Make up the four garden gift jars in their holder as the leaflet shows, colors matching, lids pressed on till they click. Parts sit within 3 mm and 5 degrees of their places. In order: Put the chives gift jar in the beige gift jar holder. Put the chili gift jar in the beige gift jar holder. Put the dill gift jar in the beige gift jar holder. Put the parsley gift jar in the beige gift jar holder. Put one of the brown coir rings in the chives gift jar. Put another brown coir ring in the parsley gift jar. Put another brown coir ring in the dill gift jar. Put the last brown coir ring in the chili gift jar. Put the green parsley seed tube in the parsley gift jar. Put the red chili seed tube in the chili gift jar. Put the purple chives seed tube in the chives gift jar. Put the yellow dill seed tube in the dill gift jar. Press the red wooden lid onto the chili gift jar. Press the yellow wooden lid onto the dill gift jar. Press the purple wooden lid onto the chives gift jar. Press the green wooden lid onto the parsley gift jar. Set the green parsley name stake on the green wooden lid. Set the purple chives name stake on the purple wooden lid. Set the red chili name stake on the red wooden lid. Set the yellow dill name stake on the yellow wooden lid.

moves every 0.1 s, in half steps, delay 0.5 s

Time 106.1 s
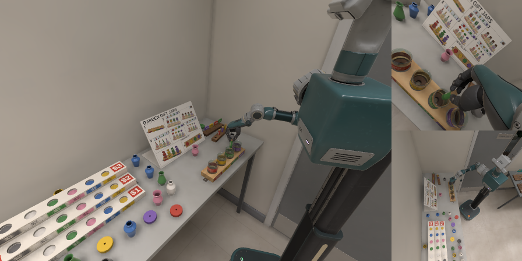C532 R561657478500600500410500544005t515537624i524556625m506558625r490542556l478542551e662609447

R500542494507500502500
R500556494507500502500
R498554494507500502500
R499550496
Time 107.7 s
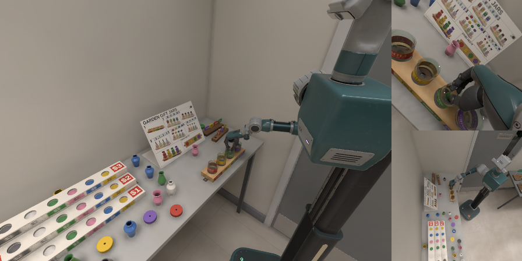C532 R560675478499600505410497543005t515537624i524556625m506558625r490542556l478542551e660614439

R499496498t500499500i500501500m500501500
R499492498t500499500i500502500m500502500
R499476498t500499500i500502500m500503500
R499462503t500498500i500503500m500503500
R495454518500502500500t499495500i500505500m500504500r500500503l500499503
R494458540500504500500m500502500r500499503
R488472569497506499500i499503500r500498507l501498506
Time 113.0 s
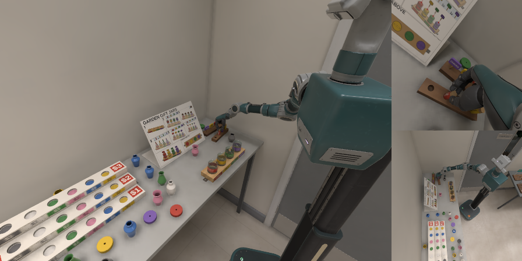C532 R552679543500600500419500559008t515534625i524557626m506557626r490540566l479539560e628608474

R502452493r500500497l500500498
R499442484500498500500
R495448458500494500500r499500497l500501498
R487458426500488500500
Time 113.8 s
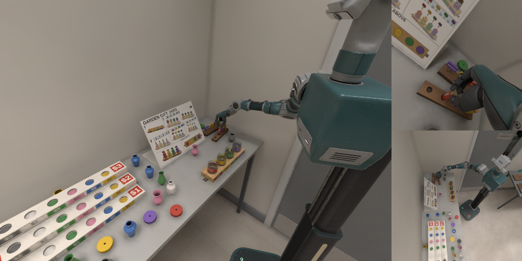C532 R552672542500600500419500558006t515536624i523557625m506557625r491540560l479540554e632605475

R477478383498480501500r500501499l500501499
R477478383498480501500
R477480383497480499500
R476478384500480500500t501513496r500501499
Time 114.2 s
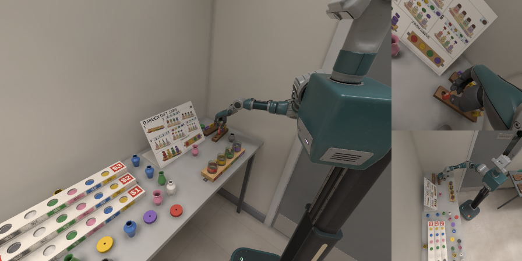C532 R548665525500600501413500550006t515536624i523557625m506557625r490540558l478541552e640604471

R475478384500478500500
R477478383500478500500
R478478385498480501500
R478478385498480501500
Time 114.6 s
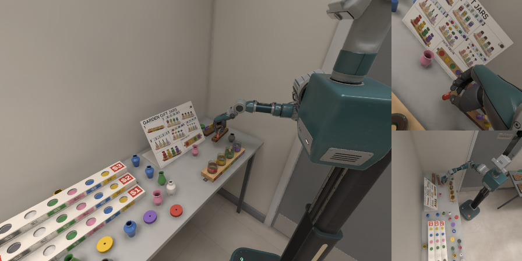C532 R543661502500600501407500537006t515536624i523557625m506557625r490541557l478542551e644606467

R476478386498480501500
R476480386499480498500
R480490399500482500500
R486508423500486500500
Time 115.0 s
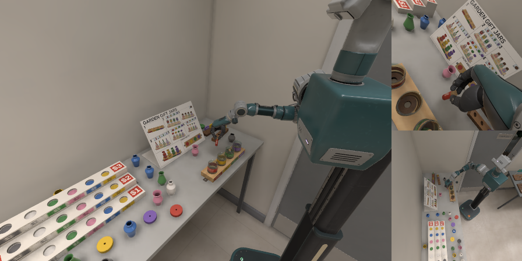C532 R539657479500600501403500523006t515536624i523557625m506557625r490542556l478542551e644608465

R491524452498490501500
R495532478
R499528492
hold
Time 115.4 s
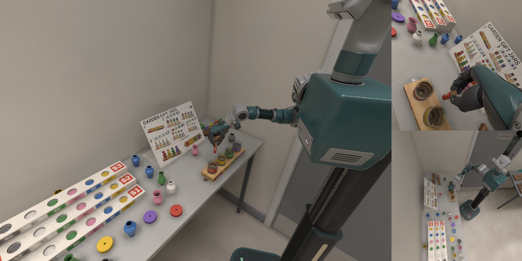C532 R534652456500600501400500509006t515536624i523557625m506557625r490542556l478542551e639612464

hold
hold
hold
hold
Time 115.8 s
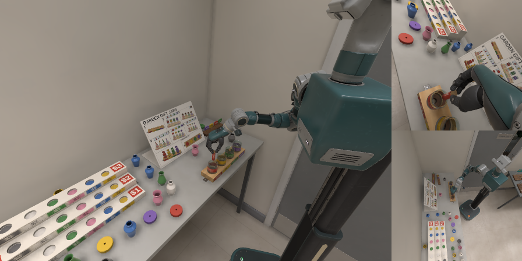C532 R531656445500600500400500502006t515536624i523557625m506557625r490542556l478542551e636616462

R500500500
hold
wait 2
R503520497
R503540495503500501500
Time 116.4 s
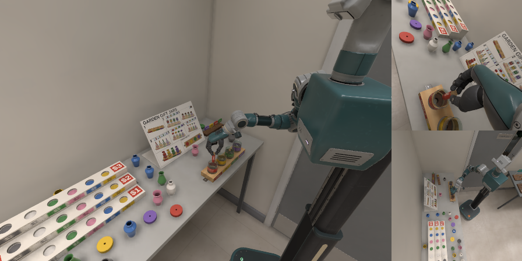C532 R531658445500600500400500502006t515536624i523557625m506557625r490542556l478542551e636617461

R504556494
R503554495
R501548497
R501538497
R499526498
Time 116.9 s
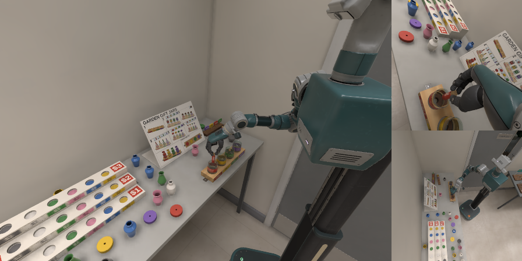C532 R532661445500600500400500502006t515536624i523557625m506557625r490542556l478542551e636617461

R499516498
R499510498
R501508497
hold
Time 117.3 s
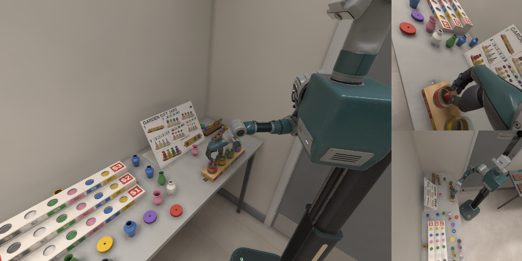C532 R532671445500600501400500502006t515536624i523557625m506557625r490542556l478542551e638619457

hold
hold
Rt500507498i500496499m500497499
R501498497t500501500i500499500m500499500
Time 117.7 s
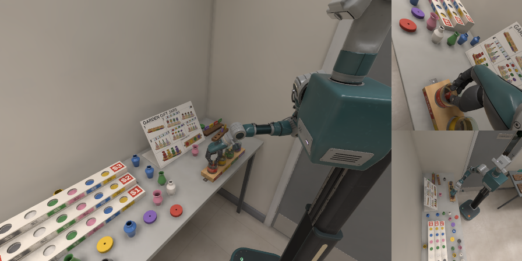C532 R532674445499600501400499502006t515536624i523557625m506557625r490542556l478542551e638620455

R501496497t500499500i500501500m500501500
R501490497t500499500i499502500m500502500
R499476498t500498500i499503500m500502500
R501462504500502500500t500498500i500503500m500503500
R505456517500506500500t500496500i500504500m500504500
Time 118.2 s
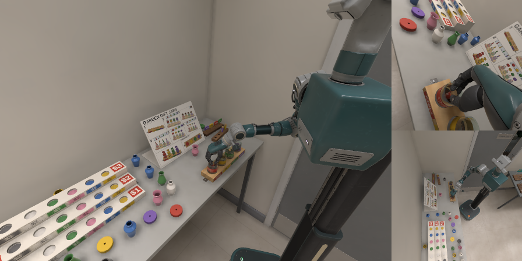C532 R532675445499600501400499502007t515536624i524557625m506558625r490542556l478542551e638620455

R512460538500510500500r500499502l500499502
R519472565500518500500r500499504
R523486591500524500500t501499500l501498506
R527496605500526500500r500499506l500499503
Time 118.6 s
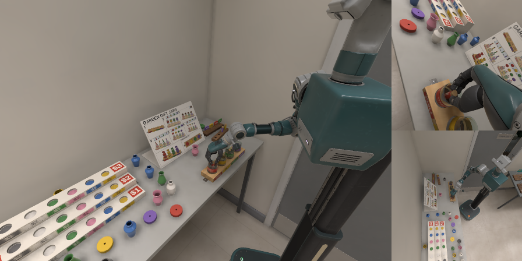C532 R532673445499600501400499502011t514534625i523560626m506560626r490542556l478542551e638620456

R528498609500528500500l501498504
R528496609502528499500r500499504l501499503
R528496609502530499500
R528498609502528499500r500500502l500500502
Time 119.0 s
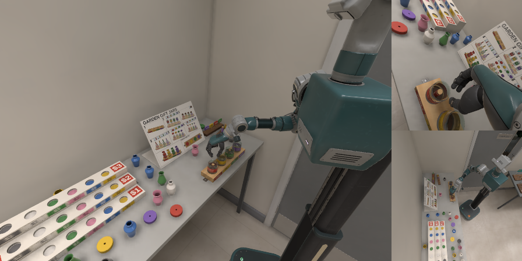C532 R534665453499600501400499509019t514530624i523563626m506564626r490541558l478541552e640616459

R526498609500528500500
R526496609500528500500
R528496609500530500500
R528498609501530497500
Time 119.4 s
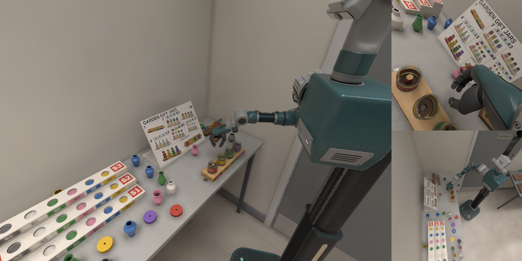C532 R539664474499600500404499528019t515530624i523563626m506564626r490540564l479539557e645611462

R526498609501528497500
R527496609502528499500
R528496609500528500500
R528496609500528500500
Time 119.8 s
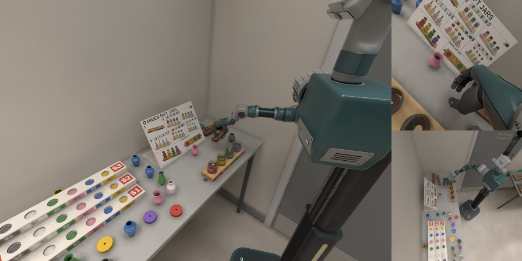C532 R545664497499600500411499546019t515530624i523563626m506564626r490540566l479539559e646608464

R527494609502528499500
R527498605502528499500
R525502597502526499500
R519520572502520499500
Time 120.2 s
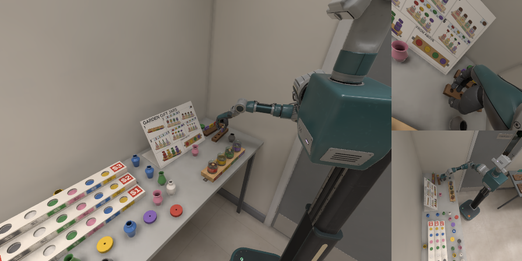C532 R551663519500600500422500563019t515530624i523563626m506564626r490540566l479539559e644607467

R511534543502512499500
R505540515
R501532504
R501518497
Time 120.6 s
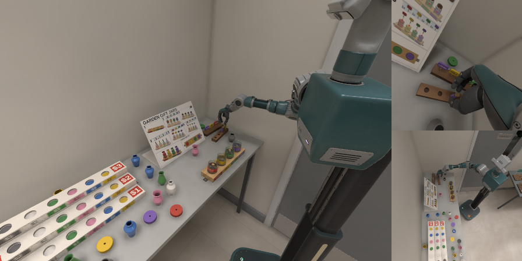C532 R556663542500600500436500577019t515530624i523563626m506564626r490540566l479539559e637605472

hold
hold
hold
hold
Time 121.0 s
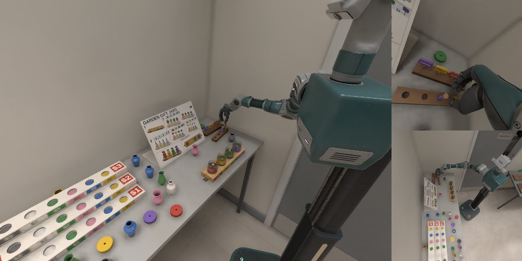C532 R559668553500600500444501583019t515530624i523563626m506564626r490540566l479539559e631606474

R499518498501502502500t500499500i500502500m500502500
R499538498
R499546496t500499500
R499532496
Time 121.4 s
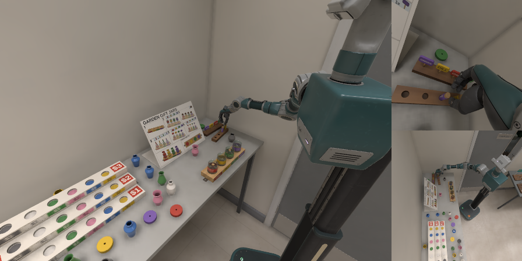C532 R559671553500600500444500583019t515530624i523563626m506564626r490540566l479539559e630607474

R501518496500500500500
hold
R501498497
hold
hold
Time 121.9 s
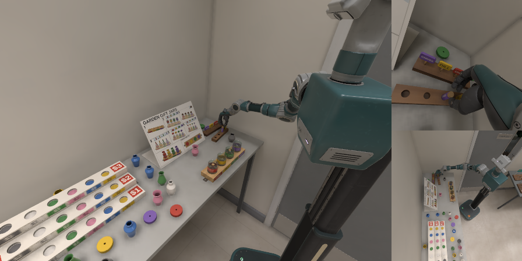C532 R559677553500600500444500583022t515529624i523565626m506566626r490540566l479539559e627609473

hold
hold
hold
hold
Rt500506500i500494500m500494500
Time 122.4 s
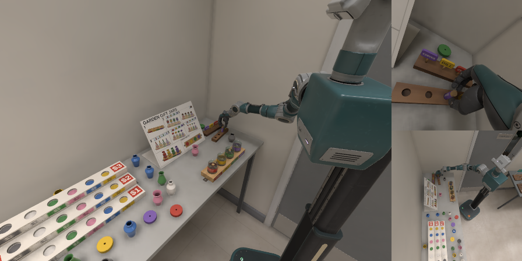C532 R559680553500600500444500583022t515529624i523565626m506566626r490540566l479539559e626610473

hold
Ri500494500m500494500
Rt500505500i500494500m500494500
Rt500505500i500494500m500494500
Rt500500499i500498499m500496499
Rt500507498i500497498m500498498
R503498497t501513496i499495498m500496497r500500497l500501498
Rt501513496l501500497
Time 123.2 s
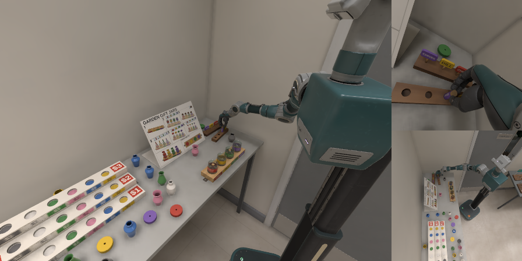C532 R559680553500600500444500583011t515534625i523559626m506559626r490540566l479539559e626610473

Ri499494498m500495498r500500497l501501497
R501486496t501510497r500500497l501501498
R501470496r500500497l500500498
R502452493i498494498r500500497l500500498
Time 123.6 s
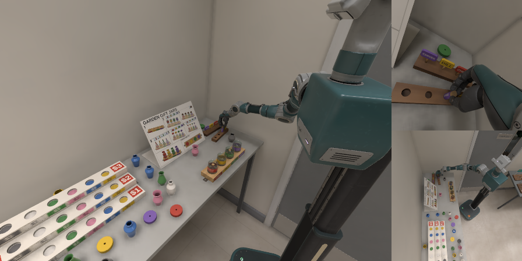C532 R559680553500600500444500583008t515534625i524557625m506557626r490540566l479539559e626610473

R506442486
R511442463r500501497l500501498
R520448433
R527456407t502512496i499493498l500501498
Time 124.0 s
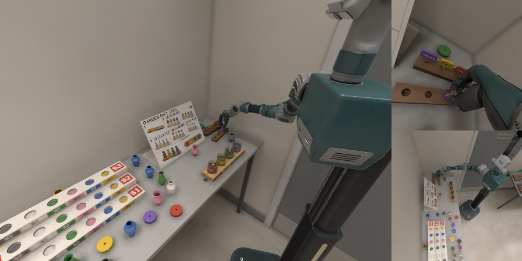C532 R559678553500600500444500583006t515536624i524557626m506557625r490540562l479540556e627610473

R530460396t502513495i499492497m500494497r499501498l500501498
R531464393t502515495
R530466392m499493497r499501499
R530468392r500502499
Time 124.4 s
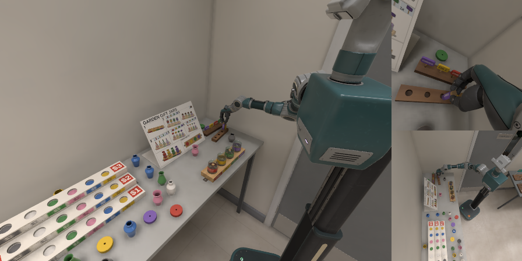C532 R560667549500600500444499583006t515536624i524557626m506557625r491540558l479540553e633607473

R528468390
R529470392
R527472393e547494443
R523484409i497491497m500495497e540494449
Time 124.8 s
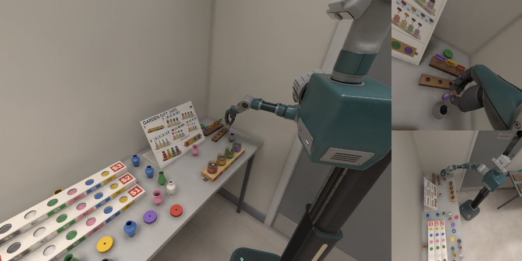C532 R566660528500600501444499583006t515536624i525557625m507557625r490541556l478542551e648608463

R517504429
R509524457
R502532480
R498526492
